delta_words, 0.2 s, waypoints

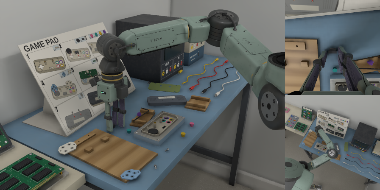R -87 466 826, 0 100 0, 56 0 83, 31. Base. Camera 487, 0 41 91, 100 0 0

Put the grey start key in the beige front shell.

R right 0 close 11 B500500500
